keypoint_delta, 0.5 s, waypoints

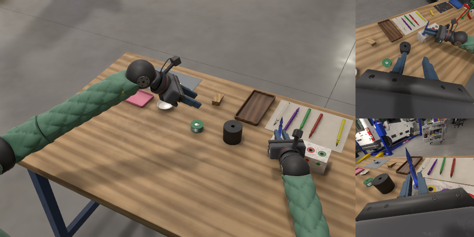R 316 976 1031, 0 19 98, 100 0 0, 15. L 24 820 1035, 77 62 17, 21 0 -98, 42. Camera 1077, -3 66 76, 100 4 0

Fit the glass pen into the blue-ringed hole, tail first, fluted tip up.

R500499495473501500528501500 L500500500
